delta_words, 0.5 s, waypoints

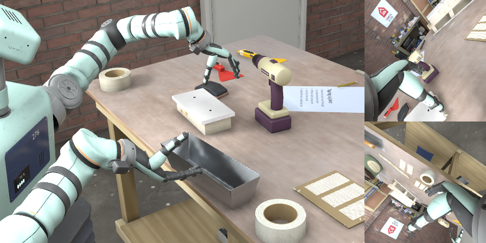R -24 534 897, 94 -27 23, 22 95 22, 81, tips 13 -9 104, 18 87 105, 3 87 105. L 69 597 1416, 0 100 0, -94 0 -35, 81, tips 13 10 103, 18 -89 104, 3 -90 105. Camera 823, -3 46 89, 100 7 0

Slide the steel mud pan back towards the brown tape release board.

R right 0t500500501i500500500m500500500 L left 3 down 17 near 45 tipnear 1 ccw 4 tipleft 2 close 24t500482501i500515501m500515500
